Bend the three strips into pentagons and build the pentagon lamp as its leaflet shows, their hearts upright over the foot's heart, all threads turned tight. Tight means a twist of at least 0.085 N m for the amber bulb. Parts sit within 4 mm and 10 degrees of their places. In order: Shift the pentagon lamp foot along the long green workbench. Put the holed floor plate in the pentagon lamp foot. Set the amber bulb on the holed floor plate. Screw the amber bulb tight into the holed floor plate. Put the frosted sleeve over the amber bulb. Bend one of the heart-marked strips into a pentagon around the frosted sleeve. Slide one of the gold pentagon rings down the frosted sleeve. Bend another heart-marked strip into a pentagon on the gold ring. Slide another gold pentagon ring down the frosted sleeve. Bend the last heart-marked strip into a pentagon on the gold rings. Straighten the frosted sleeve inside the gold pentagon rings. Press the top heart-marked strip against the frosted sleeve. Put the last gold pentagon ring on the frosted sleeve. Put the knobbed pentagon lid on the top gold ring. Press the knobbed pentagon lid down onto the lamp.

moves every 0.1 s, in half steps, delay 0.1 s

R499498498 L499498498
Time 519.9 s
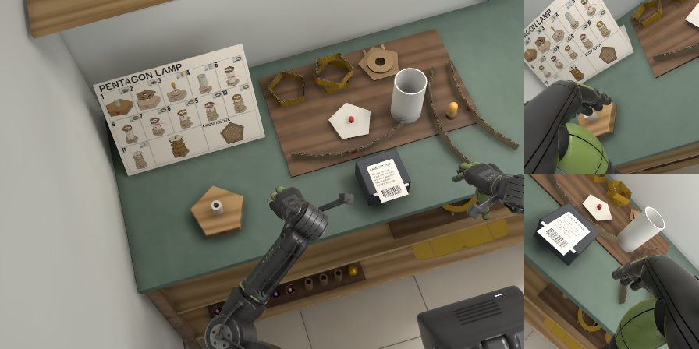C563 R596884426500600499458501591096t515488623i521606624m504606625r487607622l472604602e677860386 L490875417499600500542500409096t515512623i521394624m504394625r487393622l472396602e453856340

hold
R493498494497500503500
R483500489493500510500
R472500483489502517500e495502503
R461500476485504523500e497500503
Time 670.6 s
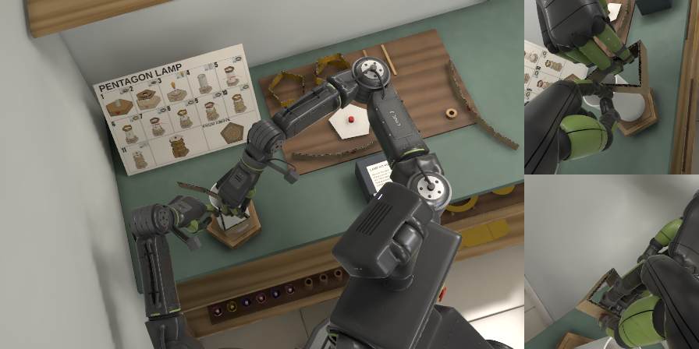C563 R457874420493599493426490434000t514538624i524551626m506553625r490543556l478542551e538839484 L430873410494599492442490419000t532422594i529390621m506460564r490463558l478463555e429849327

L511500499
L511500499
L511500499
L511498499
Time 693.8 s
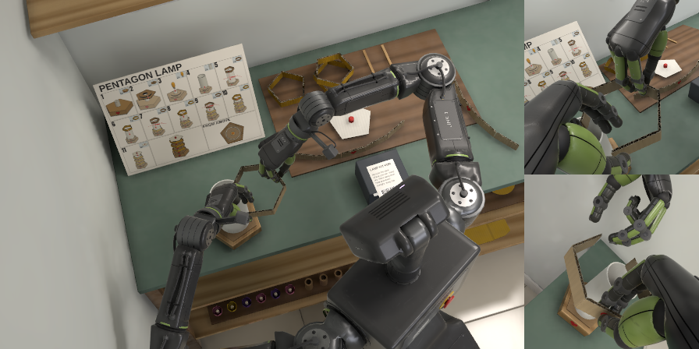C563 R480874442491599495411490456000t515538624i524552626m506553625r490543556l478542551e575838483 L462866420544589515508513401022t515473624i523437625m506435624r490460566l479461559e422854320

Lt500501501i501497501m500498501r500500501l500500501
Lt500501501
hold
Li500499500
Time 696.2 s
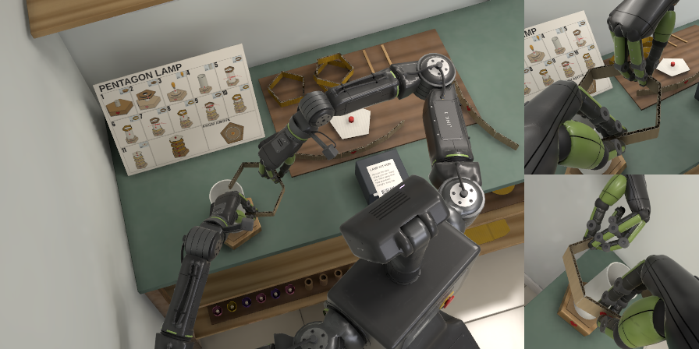C563 R480874442491599495411490456003t516536624i524554626m506554625r490543556l478542551e575838483 L462874420544589516512511401000t514461625i524449626m507446625r490460560l479460554e423857318

Ri500503500m500504500
Rt499500500i500503499m500503500r500499502l500499501
Rt499501500r500498506l501498505 Lt504481493i499504498m499507497r500499498l500499498
Rt499500500m500502500r500498505l500499504
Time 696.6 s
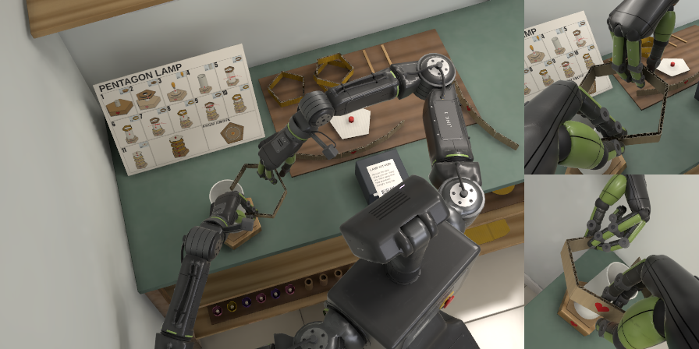C563 R480874442491599495411490456011t515534624i524560626m506559625r490542558l478540552e575838483 L462874420544589516512512401000t514462625i524450625m507445625r490459557l478459552e423857318

Rm500501500r500497504l500499503
R502484499t500497501i499502500m500503500r500499505l500500502 Lt505481493r499499499
R504458499m500502500
R515444506t500498500
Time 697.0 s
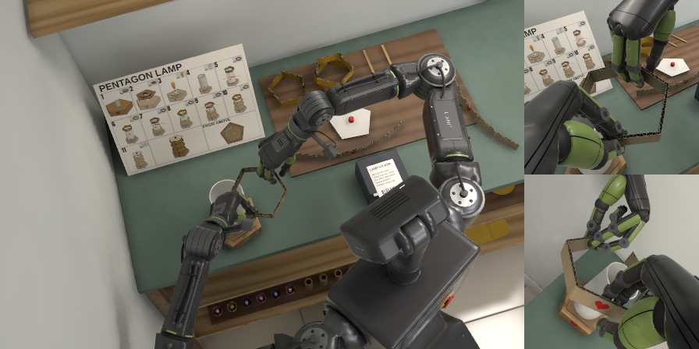C563 R480871443491599495411490456014t515532624i524561626m506561625r490540563l478540556e575837483 L462874420544589516512512401000t514462625i524450626m506445625r490458556l478459551e423857318

R533448516r500500502l500500502
R535466517r500500501
R521484508
R506496502l501500501
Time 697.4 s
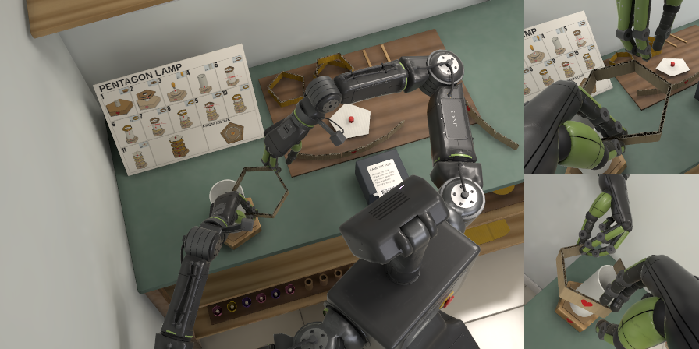C563 R485862446491599495411489456016t515531624i523562626m506562625r490540566l478540558e580835483 L463874420544589516512512401000t514462625i524450626m506445625r490458556l478459551e423857318

Rl501500501
hold
hold
Rl500499501
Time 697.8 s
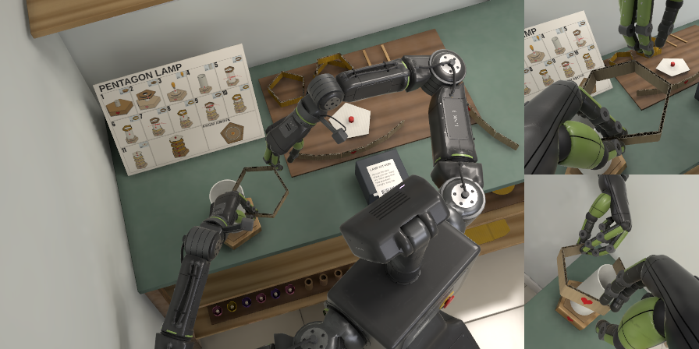C563 R485862446491599495411490456016t515531624i523562626m506562625r490540566l479540559e580835483 L462874420544589516512512401000t514462625i524450626m506445625r490458556l478459551e423857318

Rt515505500i501509501m500506502r500500501
Rt538522492i504540498m501528505r499500517l500498505
Rt549540477i504563486m500559499r496527548l497507528 Lt506481493i499504498r500499500
Rt536553462i502564474m498571485r493579547l486542544
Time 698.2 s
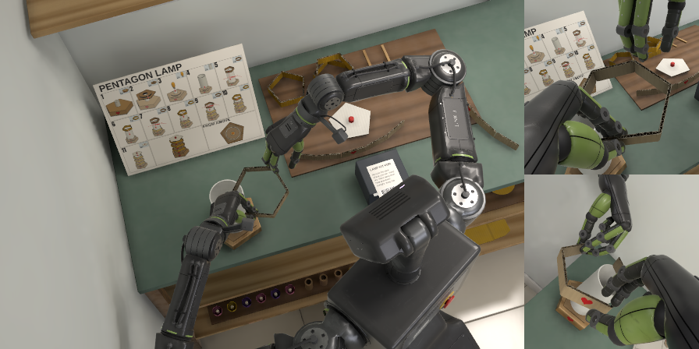C563 R485862446491599495411490456035t560557612i527611621m507604630r489548601l481541577e580835483 L462874420544589516512512401000t514462625i524450626m506445625r490457556l478459551e423857318

Rt505555456i499539477m497559475r493598517l477576525
Rt493536469i499518485r496576488l482572501
Rt493515486i500508493m499513489l496546483
Rt497501501i501501500m500498502r500510492l500516488
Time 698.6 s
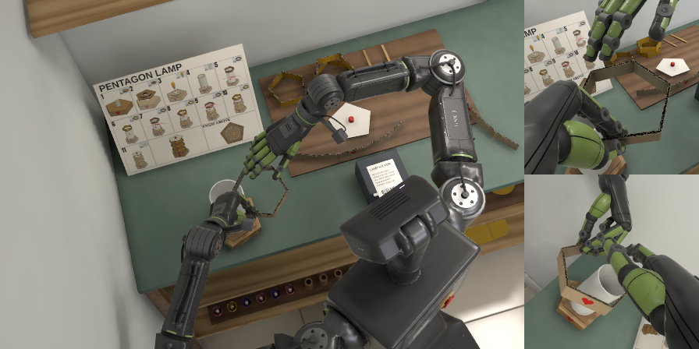C563 R485862446491599495411490456028t561601575i526640601m504649607r483639604l459616592e580835483 L462874420544589516512512401000t515462625i525450626m506445625r490457556l478459551e423857318

Rt497492511i502488510m500450521r501478513l502497502
Rt488486516i502480516m501402500r505423512l508456516
Rt478481515i502478515m501402459r507399474l517422495
Rt476485509i501485509m501441441r506426441l517428463
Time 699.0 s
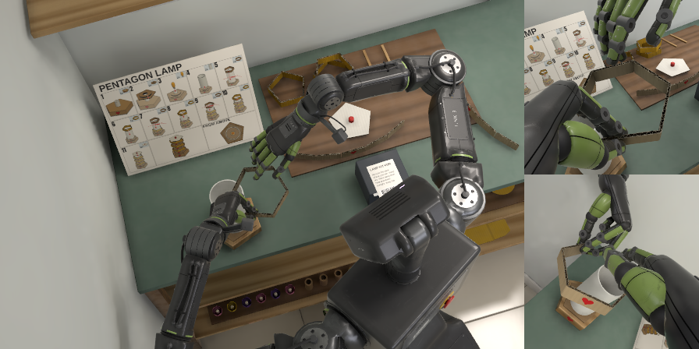C563 R485863446491599495411490456000t549588591i529623615m505555609r487566615l462574604e580835483 L462874420544589516512512401000t515462625i525450626m506445625r490457556l478459551e423857318

Rt485491503m500484459l517463451
Rt493497500i500493504l507495471
Rt499498500m500500493l500500491
R497498503t500498501m500501495r500500498l500500498 L494498500
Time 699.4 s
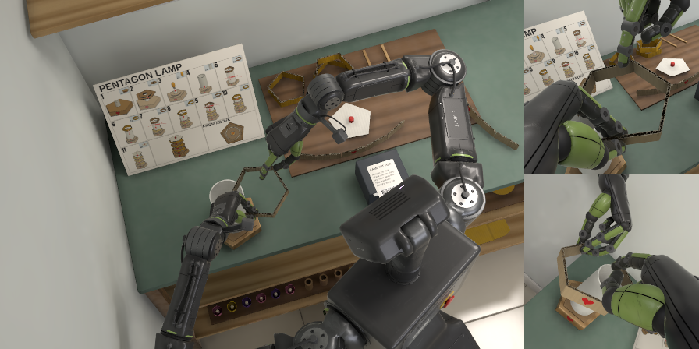C563 R485862446491599495411490456000t533580594i529612621m505539567r490538560l479537557e580835483 L462874420544589516512512401000t515462625i525450626m506445625r490457556l478459551e423857318

R470500531501500498500t500498501l500500498 L459498511493508502500t506480493i498503499m499508496
R441504560i500499500 L422500523487520502500
R425510576501498496500l500500498 L399504531484526504500
R422520579503498497500l500500499e429504492 L397512530484526504500t506481493i498506498
